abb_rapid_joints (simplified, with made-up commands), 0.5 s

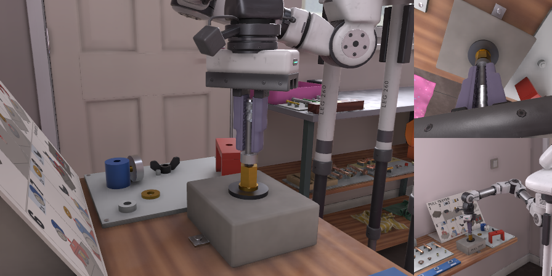R joints 28 106 -87 108 -74 88 47, 657 221 125, 0 0 -100, 55 -83 0, 11. Torso joints 559. Camera 934 616 256, -46 -85 -25, -88 47 0
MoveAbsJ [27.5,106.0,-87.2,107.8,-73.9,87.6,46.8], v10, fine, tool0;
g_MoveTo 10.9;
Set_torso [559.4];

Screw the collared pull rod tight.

MoveAbsJ [27.4,109.5,-90.0,107.4,-71.0,84.4,109.9], v30, fine, tool0;
g_MoveTo 6.9;
